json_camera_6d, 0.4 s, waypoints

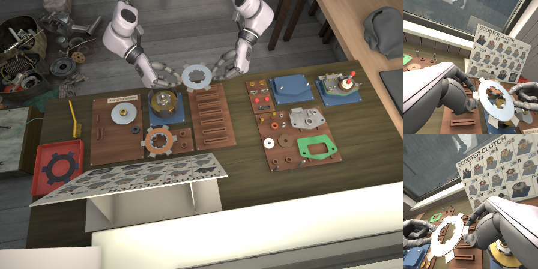R -85 -184 791, 87 11 48, 2 97 -25, 6, tips 14 31 124, 22 60 125, 5 45 63, -12 43 55, -28 40 51. L 50 -203 797, -78 39 49, -30 -92 25, 7, tips 15 -31 124, 22 -60 125, 5 -45 62, -12 -43 56, -28 -40 51. Base. Camera 814, 0 -42 -91
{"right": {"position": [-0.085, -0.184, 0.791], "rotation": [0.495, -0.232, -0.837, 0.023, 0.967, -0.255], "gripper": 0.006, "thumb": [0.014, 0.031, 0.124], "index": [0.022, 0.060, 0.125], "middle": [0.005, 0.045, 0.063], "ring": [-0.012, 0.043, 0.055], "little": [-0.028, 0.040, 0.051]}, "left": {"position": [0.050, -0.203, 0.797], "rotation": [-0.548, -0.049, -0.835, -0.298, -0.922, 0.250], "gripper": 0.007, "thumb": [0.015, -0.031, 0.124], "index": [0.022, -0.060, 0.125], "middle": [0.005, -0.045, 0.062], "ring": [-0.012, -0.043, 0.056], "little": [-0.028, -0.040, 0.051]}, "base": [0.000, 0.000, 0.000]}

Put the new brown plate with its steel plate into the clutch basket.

{"right": {"position": [-0.087, -0.184, 0.791], "rotation": [0.495, -0.233, -0.837, 0.024, 0.967, -0.254], "gripper": 0.000, "thumb": [0.017, 0.046, 0.118], "index": [0.021, 0.044, 0.119], "middle": [0.005, 0.045, 0.063], "ring": [-0.012, 0.043, 0.056], "little": [-0.027, 0.040, 0.051]}, "left": {"position": [0.049, -0.204, 0.798], "rotation": [-0.545, -0.039, -0.838, -0.295, -0.926, 0.235], "gripper": 0.000, "thumb": [0.018, -0.048, 0.119], "index": [0.021, -0.044, 0.119], "middle": [0.005, -0.044, 0.063], "ring": [-0.012, -0.042, 0.056], "little": [-0.028, -0.040, 0.051]}, "base": [0.001, -0.099, 0.000]}
